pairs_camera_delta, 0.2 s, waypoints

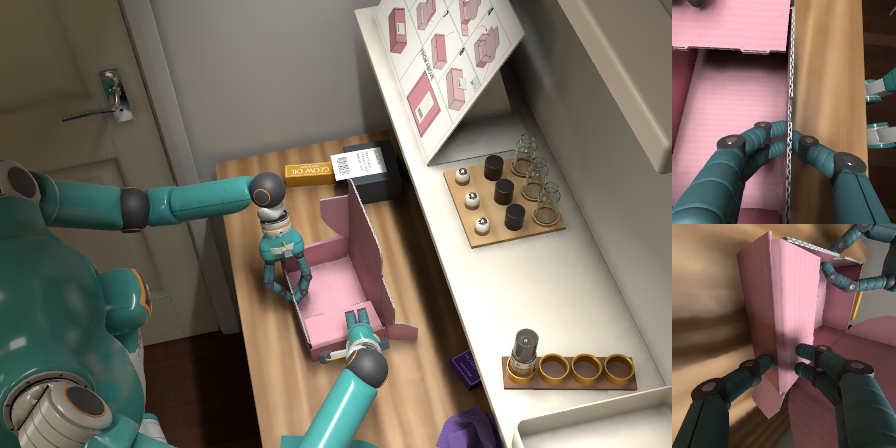R 50 209 1769, -1 -15 99, -26 -95 -15, 24, tips 0 -22 145, 12 21 146, -12 19 146. L -87 145 1872, 20 90 38, -96 27 -12, 0, tips 0 11 143, 12 -3 145, -12 -3 143. Base. Camera 1595, -6 -62 -79

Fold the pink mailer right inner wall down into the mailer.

R: position x=+3 y=+8 z=-7 rotation rx=+0.6 ry=-0.3 rz=+0.8 grip=+1 thumb thumb_x=+0 thumb_y=-2 thumb_z=+0 index index_x=+0 index_y=+0 index_z=+1 middle middle_x=+0 middle_y=+1 middle_z=+0 | L: position x=-3 y=+9 z=+12 rotation rx=+0.4 ry=-0.8 rz=+0.5 thumb thumb_x=+0 thumb_y=-21 thumb_z=-11 index index_x=+0 index_y=+17 index_z=-8 middle middle_x=+0 middle_y=+14 middle_z=-6 | base forward=+0 left=+0 turn_left=+0.0
